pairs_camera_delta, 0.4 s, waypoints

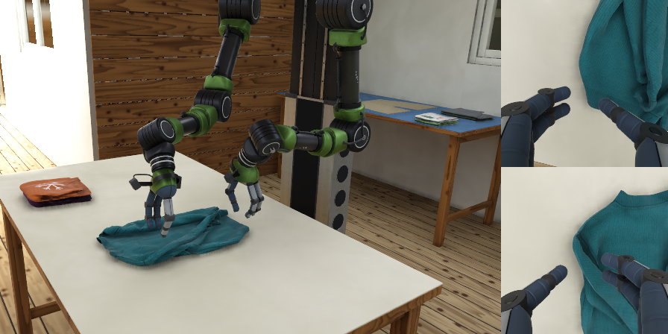R -234 152 1199, -14 97 20, -55 -25 80, 42, tips 0 -30 145, 12 29 146, -12 29 146. L -21 121 1346, -3 96 29, -78 -20 59, 35, tips 0 26 145, 12 -26 146, -12 -25 146. Base. Camera 609, 3 -95 -30

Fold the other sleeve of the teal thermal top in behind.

R: position x=+3 y=+79 z=+17 rotation rx=+4.0 ry=-2.7 rz=+1.2 thumb thumb_x=+0 thumb_y=+0 thumb_z=+0 index index_x=+0 index_y=+0 index_z=+0 middle middle_x=+0 middle_y=+0 middle_z=+0 | L: position x=+0 y=+68 z=+23 rotation rx=+2.7 ry=-6.4 rz=+0.6 grip=+1 thumb thumb_x=+0 thumb_y=+0 thumb_z=+0 index index_x=+0 index_y=-1 index_z=+0 middle middle_x=+0 middle_y=+0 middle_z=+0 | base forward=+0 left=+0 turn_left=+0.0
